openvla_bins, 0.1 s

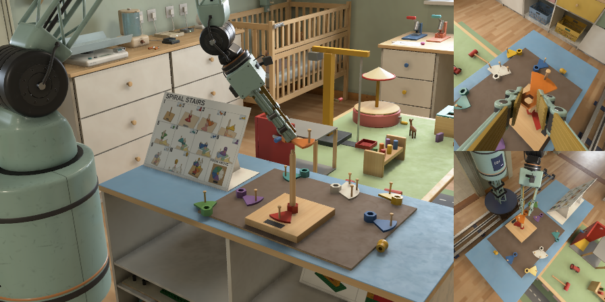R 177 -60 1625, 60 76 25, -9 37 -92, 31. Camera 839, -4 -93 -37

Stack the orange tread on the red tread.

129 130 126 129 140 134 0
